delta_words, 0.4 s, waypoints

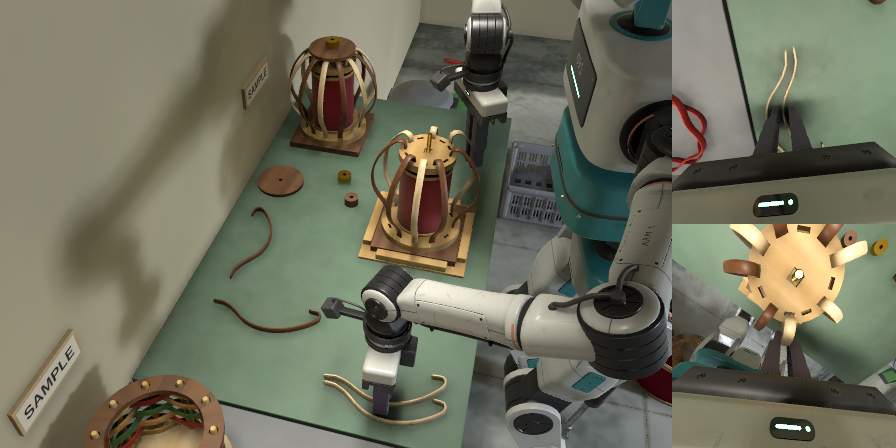R 261 782 1032, 6 100 2, -25 0 97, 11. L 69 944 601, 0 100 0, 22 0 98, 18. Base. Camera 958, 0 68 73, 100 1 0

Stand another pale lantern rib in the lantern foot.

R down 14 tipaway 0 close 11 L down 1 tipaway 0 B500500500
